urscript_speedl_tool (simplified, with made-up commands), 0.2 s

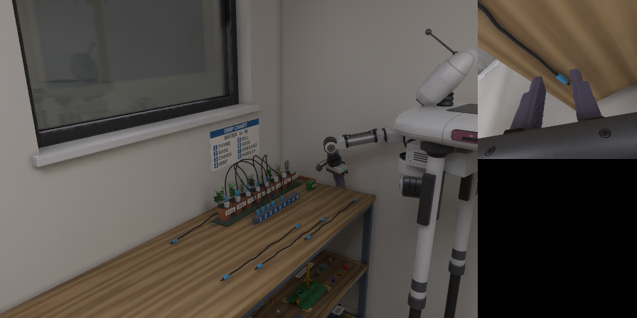R 481 693 1846, 28 95 14, -42 -1 91, 29. Base. Camera 1660, -1 28 96, 100 3 0

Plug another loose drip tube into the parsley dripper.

speedl(in_tool([-0.103, -0.062, 0.090, -0.28, -0.75, -0.65]), a=5)
rq_move(188)
set_base([0.000, 0.000, 0.00])
